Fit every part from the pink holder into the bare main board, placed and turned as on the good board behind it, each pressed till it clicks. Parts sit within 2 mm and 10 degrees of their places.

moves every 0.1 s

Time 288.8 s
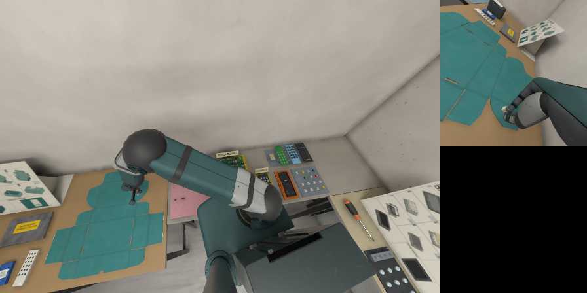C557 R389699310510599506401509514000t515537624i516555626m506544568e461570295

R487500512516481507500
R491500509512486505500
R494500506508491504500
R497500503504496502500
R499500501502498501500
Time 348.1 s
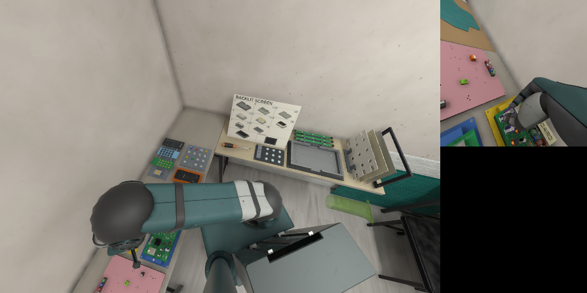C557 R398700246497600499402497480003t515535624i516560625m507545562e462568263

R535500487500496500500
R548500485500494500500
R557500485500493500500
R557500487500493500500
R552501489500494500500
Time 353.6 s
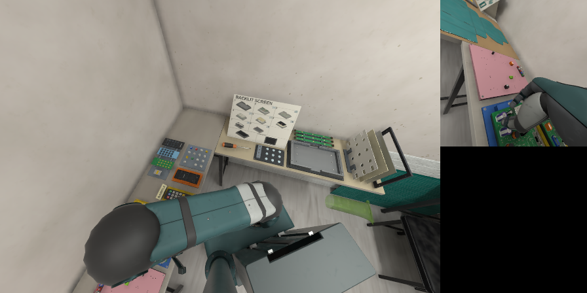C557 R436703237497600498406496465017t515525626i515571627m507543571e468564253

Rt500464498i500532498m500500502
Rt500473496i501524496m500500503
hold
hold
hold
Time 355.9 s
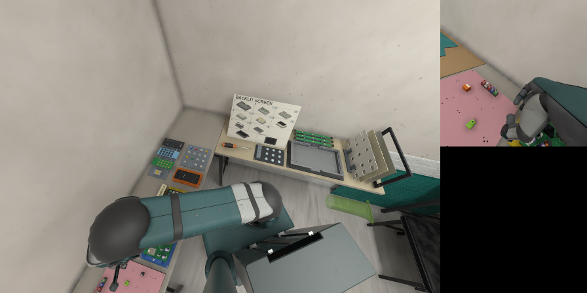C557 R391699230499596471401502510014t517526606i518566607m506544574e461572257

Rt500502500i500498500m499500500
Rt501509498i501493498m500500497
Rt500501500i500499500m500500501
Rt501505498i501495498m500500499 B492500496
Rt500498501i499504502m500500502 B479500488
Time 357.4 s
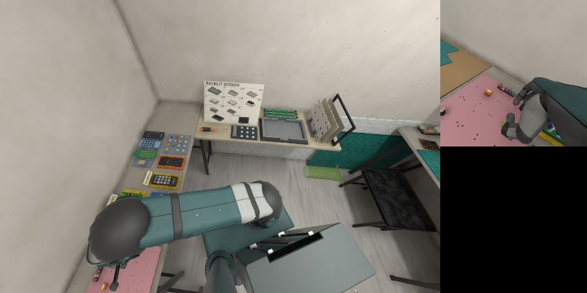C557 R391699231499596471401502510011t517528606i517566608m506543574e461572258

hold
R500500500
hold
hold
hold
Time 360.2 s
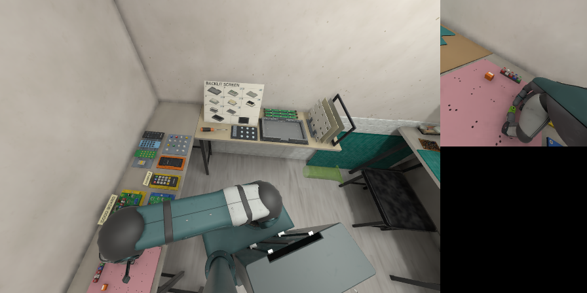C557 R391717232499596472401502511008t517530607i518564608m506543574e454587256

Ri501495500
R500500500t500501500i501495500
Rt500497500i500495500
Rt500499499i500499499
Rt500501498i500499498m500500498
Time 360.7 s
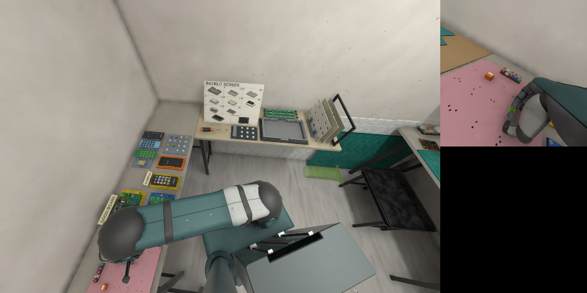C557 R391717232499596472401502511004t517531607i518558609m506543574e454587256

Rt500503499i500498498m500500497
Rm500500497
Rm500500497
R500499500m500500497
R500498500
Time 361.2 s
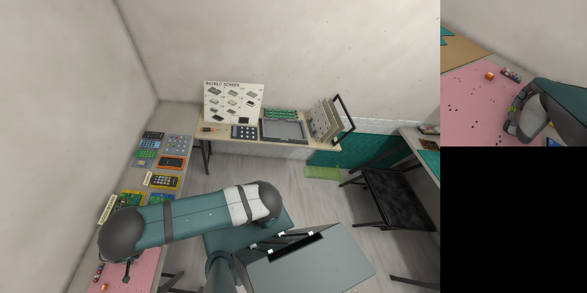C557 R391717232499596472401502511003t517533606i518559608m506543570e454586256

R500496500
R500492500
R500486500
R500479500
R500471500
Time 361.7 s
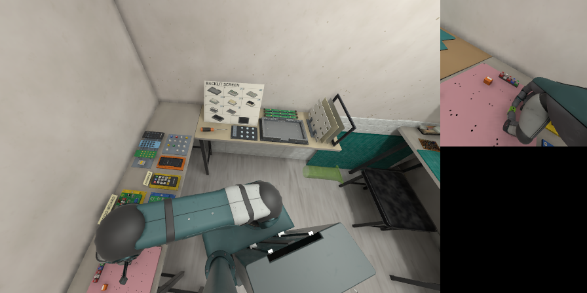C557 R391711232498596472401502511003t517533607i518559608m506543568e456581257

R504469501
R511472503
R521480506
R532490508
R542498511
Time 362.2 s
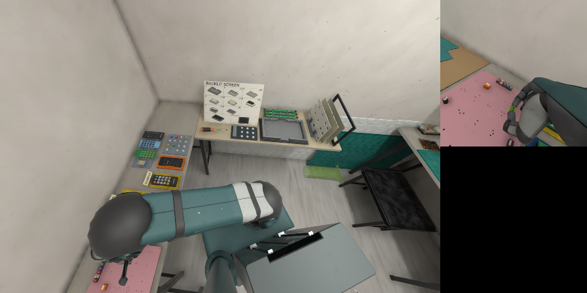C557 R397699234498596472401501511003t517533607i518559608m506543568e462569259

R551500514
R552500514
R545500512
R533500508
R522501505
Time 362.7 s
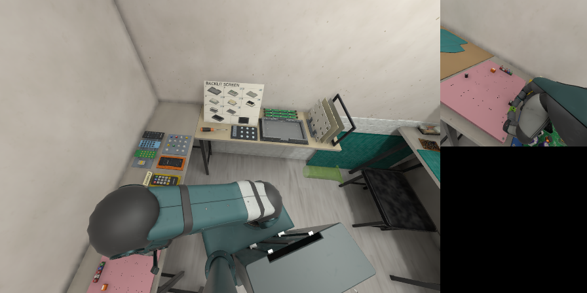C557 R421699241498596472401501511003t517533607i518559608m506543568e466563260

R512500502
R505500501
hold
hold
hold
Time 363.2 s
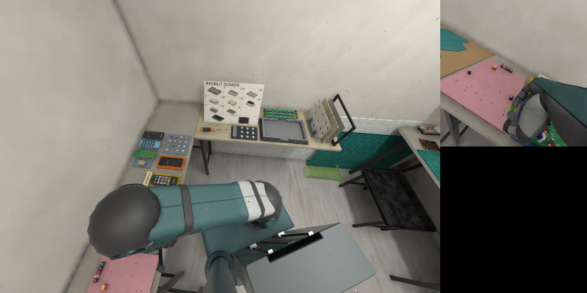C557 R426699242499596472401502511003t517533607i518559608m506543568e467562260

B503500500
B512500500
B524500500
B537500501
B548500501
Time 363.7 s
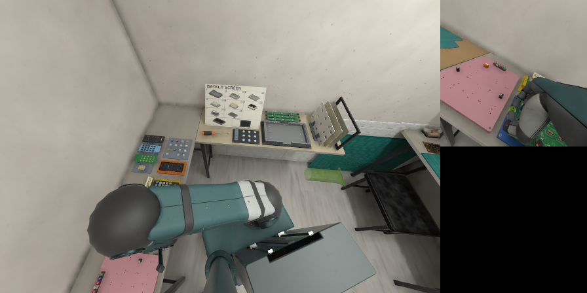C557 R426699242499596472401502511003t517533607i518559608m506543568e467562258

B557500501
B562500501
B565500501
B565500501
B561500501
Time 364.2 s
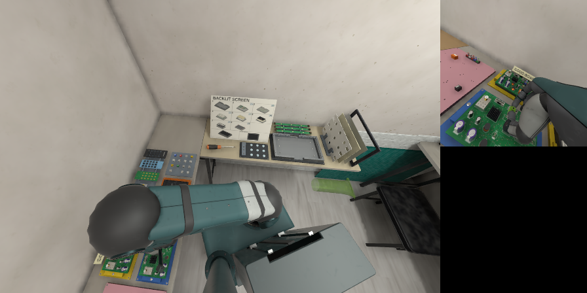C557 R426699241499596472401502511003t517533607i518559608m506543568e468562256

B555500500
B547500500
B537500500
B524500500
B511500500
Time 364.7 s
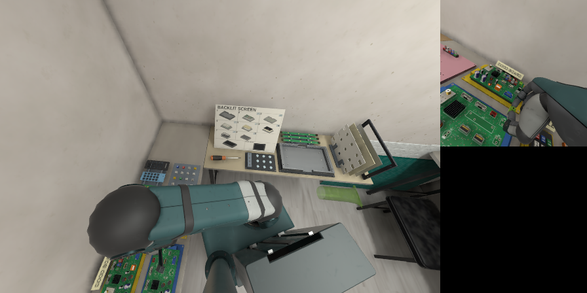C557 R426699241499596471401502511003t517533607i518559608m506543568e467562258

hold
hold
hold
R500500501500500500500
hold
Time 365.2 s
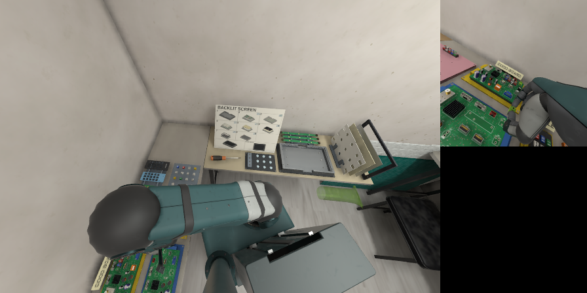C557 R426699241499596472401502511003t517533607i518559608m506543568e467562260

hold
R500504501
R500509501
R500515501
R500519500
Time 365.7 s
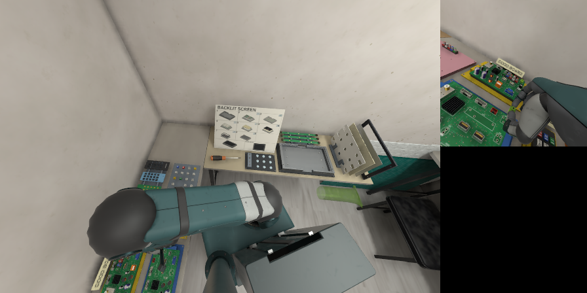C557 R426703242499596472401502511003t517533607i518559608m506543568e464565259

R500521500
R500521500
R500517500
R500511501
R500505501
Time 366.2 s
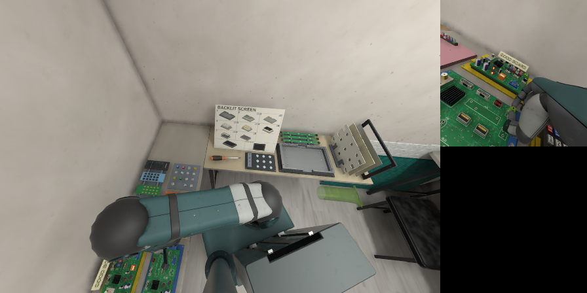C557 R426713242499596472401502511003t517533607i518559608m506543568e459574258

hold
hold
hold
R500502500
R500503500
R501503500
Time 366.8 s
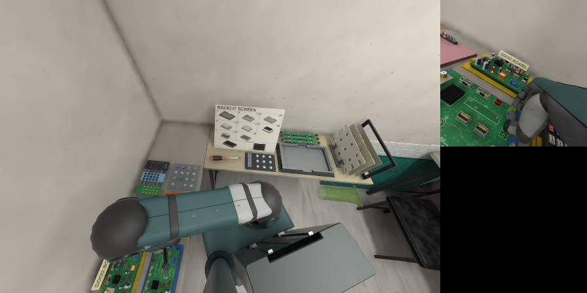C557 R426714242499596472401502511003t517533607i518559608m506543568e459576258

R501502500
R500502500
R500502500
hold
hold
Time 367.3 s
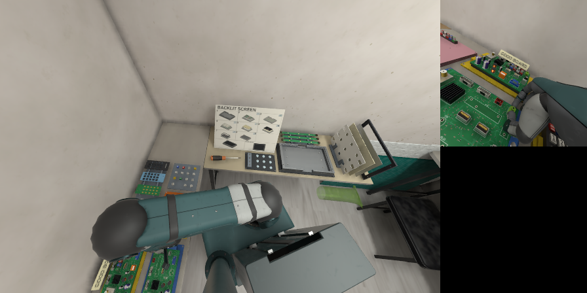C557 R426715242499596472401502511003t517533607i518559608m506543568e458576258

Rt500501499i500499499
Rt499500500i500499500
Rt500497500i500502500
Rt500495502i500504500
Rt500495500i499505500
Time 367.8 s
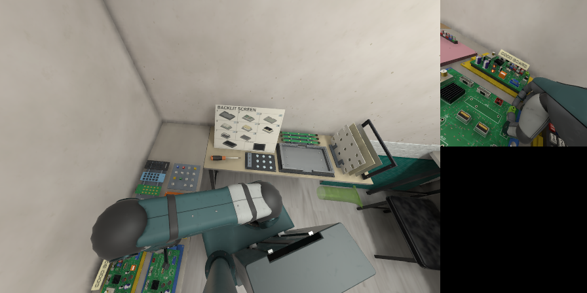C557 R426715242499596472401502511008t517530607i518561608m506543568e458577258

Rt500499500i499504500m500500502
Rm500500504
Rm500500504
R500499500m500500504
R500497500
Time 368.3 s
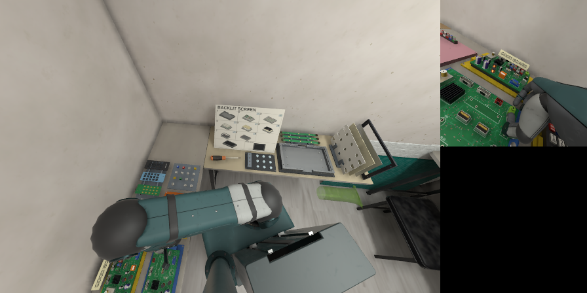C557 R426714242499596472401502511009t517529607i517564608m506543573e458576258

R501495500
R501494500
R501494500
R503496500
R504499500
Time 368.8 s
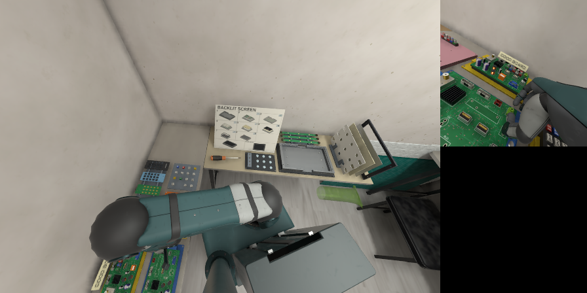C557 R427712242499596472401502511009t517529607i517564608m506543574e459574258

hold
R501500499
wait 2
Rt501505500i501495500
hold
Rt500504500i501495500
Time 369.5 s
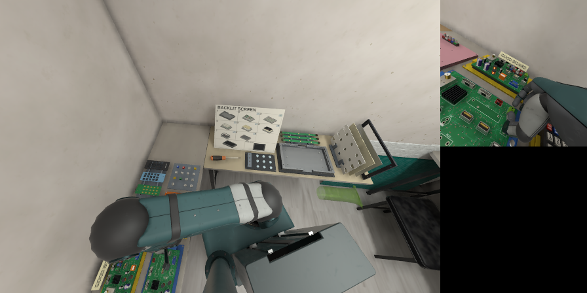C557 R427712241499596472401502511006t518531607i518562608m506543574e460574258

Rt500502500i501495500
Ri500495500
Rt500497500i500495500
Ri501495500
Rt500500499i500498499
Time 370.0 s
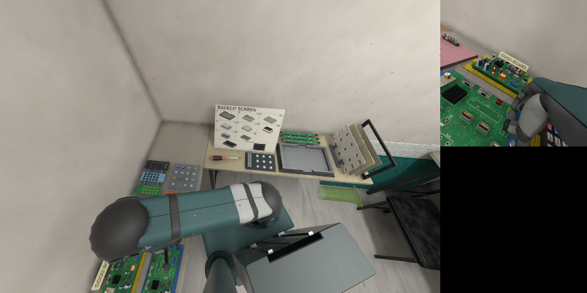C557 R427712241499596472401502511001t518533607i519554608m506543574e460574258

Rt500507497i501495497m500500498
R500501500t500505500i500498500m500501500
R500503500t500504500m500500501
R500504500t500503501
R500504500t500504501
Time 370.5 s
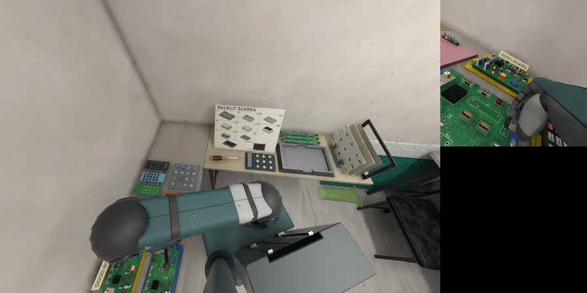C557 R427713241499596472401502511000t518538606i519551608m506543574e459575258

R501505501t500504500
R501505500t500505500
R501506500t500502498i500498499m500500498
Rm500500497
R502507500i500498500m500500497
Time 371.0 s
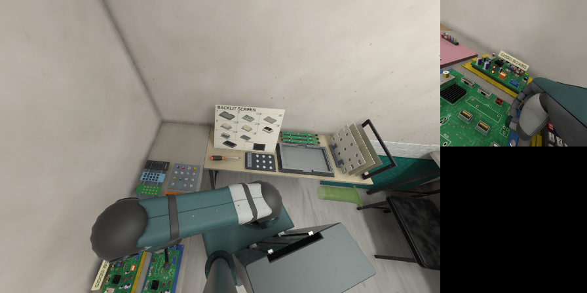C557 R426713242498596472401501511000t518540607i519551606m506543574e458576258

Rm500500497
Rm500500497
hold
R502507500m500500498
Rt500502499i500499501
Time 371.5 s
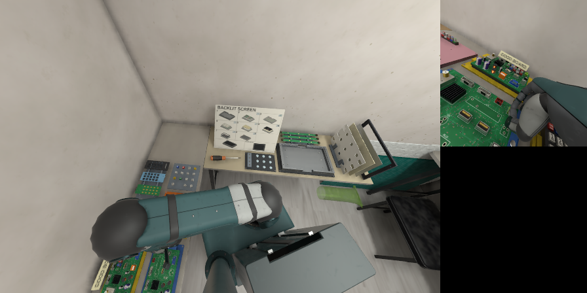C557 R426714242498596472401501511000t518539606i520550605m507543569e458576258

hold
hold
R502508499t500502500i500500502
R503509499
R503510499
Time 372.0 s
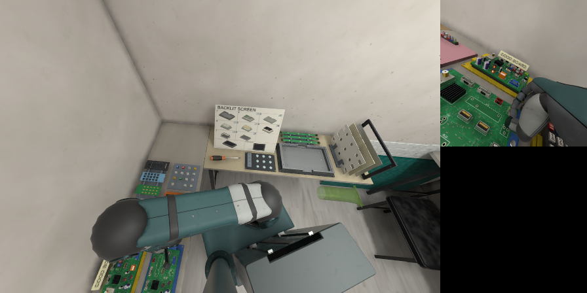C557 R426714242498596471401501511000t518539605i520550605m507543568e458576257

hold
R503510499
hold
R503511499
hold
Rt500501500
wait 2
R501502499500500499500t500501500i499502503
R503503499t500497501i499508504m500500502
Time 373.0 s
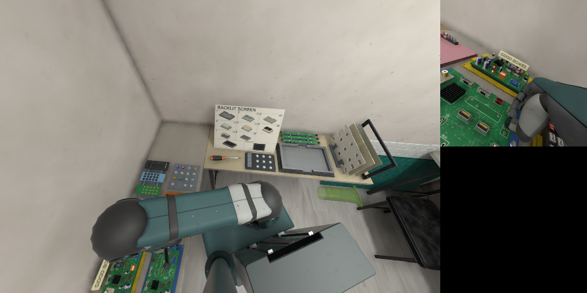C557 R426714242497596471401501511000t518538605i520550604m507543568e458576257

Rt500492502i498514503
Rt500491501i498515503
R501501500i497516505m500500504
R500498499i497514505
R500494499i497511504
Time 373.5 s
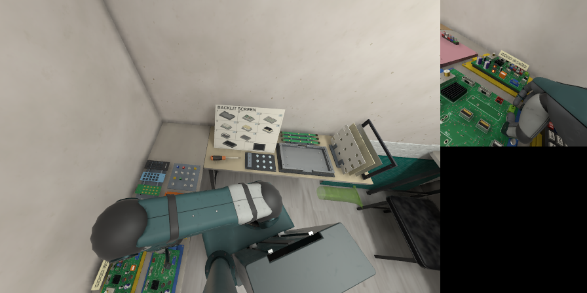C557 R427714242498596471401501511010t518529607i518565607m507543573e459576257

R500490499i499504502
R500484500i500497500
R500480500i501495499
R500482500t500501500i501495499
R500487500t500501500
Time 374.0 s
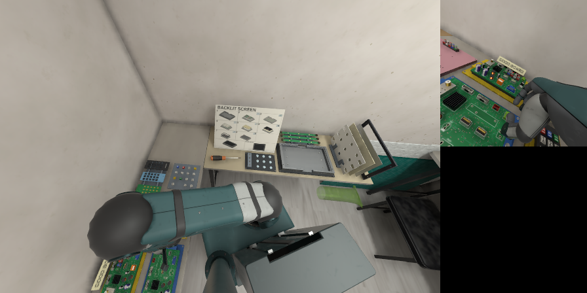C557 R427706242498596471401501511011t518529607i517566608m507543574e463568259

R500493500
hold
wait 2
Rt500499501i500501502m499500501
Rt500493509i499510511m499501512
Rt500480516i500525517m498510532
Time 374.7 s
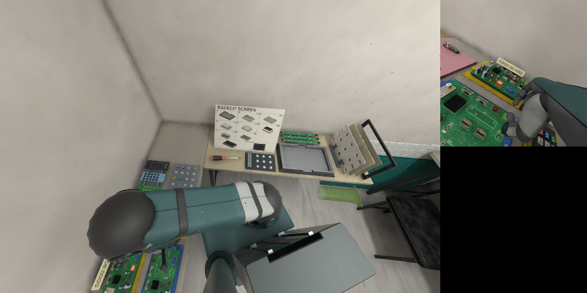C557 R427704242498596471401501511012t518528609i517567612m506543576e464566259

Rt499467516i502535514m499539547
Rt499468509i506530505m501560539
Rt499476501m502547520
Rt498489499i505506499m502528503
Rt498495499m501512500
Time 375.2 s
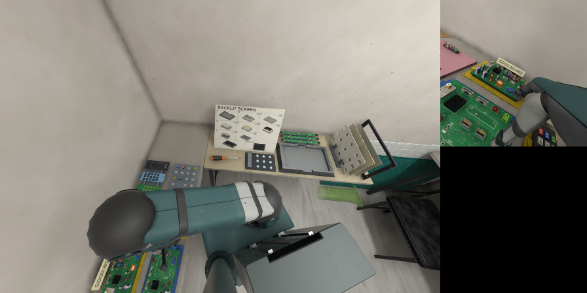C557 R427704242498596471401501511096t516490624i522602625m506599625e464566259

Rm500508500
hold
R498497499t500511501i500485501m500489499
R496493498t500516501i500484501
R490490494501498500500t500515501i500486501m500489500
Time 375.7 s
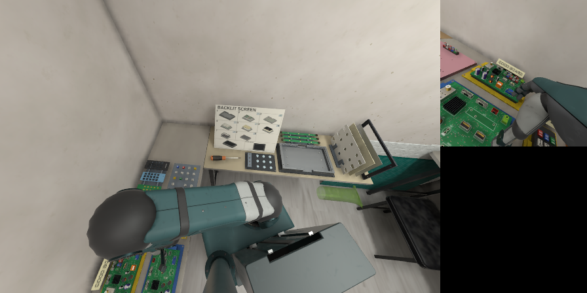C557 R426702241498596471401501511083t515497624i524594625m507597625e465565259

R481490490503496500500t500512500i500488500m500487500
R470492484504494501500t500512500i500487500m500488500
R460496478505492501500t500513500i500489500m500488500
R454499474505490501500t500511500i500488500m500488500
R452499471506489502500t500510500i500488500m500488500
